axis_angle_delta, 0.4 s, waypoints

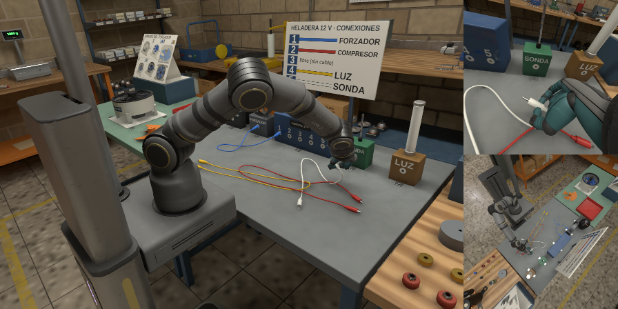R 525 -193 52, 5 51 -86, 89 -41 -19, 2, tips 15 28 90, 15 47 92, 6 37 52. Base. Camera -269 -632 573, 57 68 -46, 74 -67 -9

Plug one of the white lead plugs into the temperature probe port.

position: 3.2 0.4 -0.6; rotation: -0.07 0.11 -0.99 28.5; gripper: 0.0; thumb: 0.1 0.8 -0.4; index: 0.2 -0.9 -0.5; middle: 0.0 0.0 0.0
base: 0.0 0.0 0.0
